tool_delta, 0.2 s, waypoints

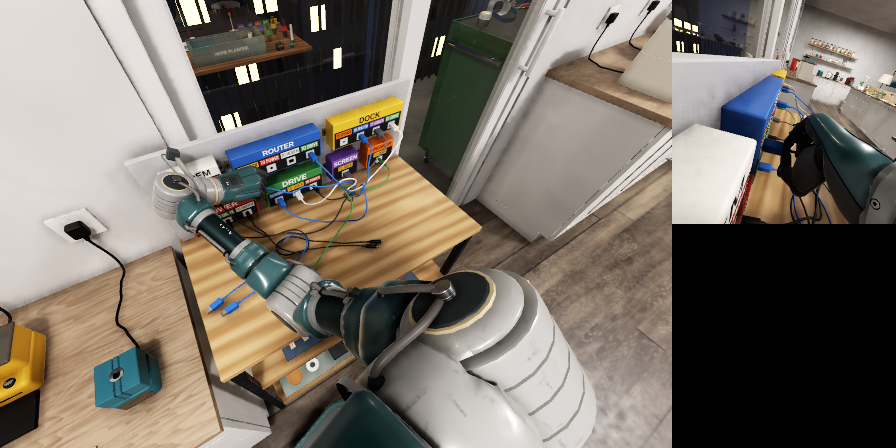R -205 505 523, 15 84 51, 86 -36 35, 0, tips 16 43 105, 19 52 107, 6 45 63, -10 43 56, -22 42 50. Base. Head -46 52. Camera 672, 0 78 62, 100 0 0

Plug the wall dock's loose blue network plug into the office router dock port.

R510499500500500499500t503513492i503487491m500499501r500499500l500500500 B500500500
